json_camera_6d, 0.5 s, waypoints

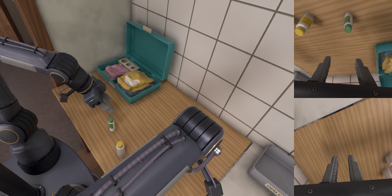R 113 179 476, 12 54 83, -90 41 -13, 20. L -147 27 661, 47 53 71, -27 -68 68, 50. Base. Camera 670, 3 -71 -71
{"right": {"position": [0.113, 0.179, 0.476], "rotation": [0.410, 0.736, -0.538, -0.903, 0.409, -0.130], "gripper": 0.020}, "left": {"position": [-0.147, 0.027, 0.661], "rotation": [-0.841, 0.513, 0.171, -0.273, -0.676, 0.685], "gripper": 0.050}, "base": [0.000, 0.000, 0.000]}

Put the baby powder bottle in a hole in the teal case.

{"right": {"position": [0.113, 0.179, 0.476], "rotation": [0.410, 0.736, -0.538, -0.903, 0.409, -0.130], "gripper": 0.020}, "left": {"position": [-0.132, 0.160, 0.573], "rotation": [-0.782, 0.305, 0.543, 0.220, -0.680, 0.699], "gripper": 0.050}, "base": [0.000, 0.000, 0.000]}
